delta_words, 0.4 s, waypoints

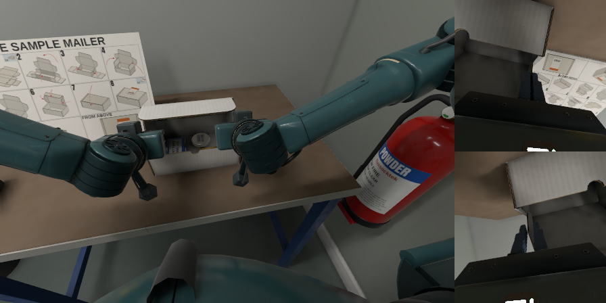R 18 290 382, -15 47 87, -99 0 -17, 14. L -189 292 347, -14 47 87, -99 0 -16, 3. Base. Head -11 45. Camera 1205, 0 70 71, 100 0 0

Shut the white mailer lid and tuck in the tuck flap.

R right 27 up 9 near 22 tipnear 17 tipright 3 open 9 L left 1 down 1 tipnear 1 open 3 B500500500
